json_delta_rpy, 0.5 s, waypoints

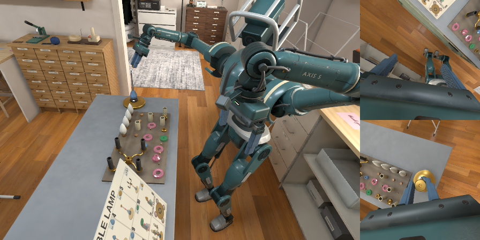R 458 -484 271, 51 8 -86, 15 -99 0, 28. L 370 348 402, 0 0 -100, 0 -100 0, 110. Base. Camera 688 653 763, -34 -71 -62, -92 40 5

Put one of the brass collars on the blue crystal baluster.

{"right": {"position": {"x": 23.4, "y": 3.9, "z": -19.2}, "grip": 0.00}, "left": {"position": {"x": 0.3, "y": 0.0, "z": -0.1}}, "base": {"forward": 0.0, "left": 0.1, "turn_left": 0.0}}
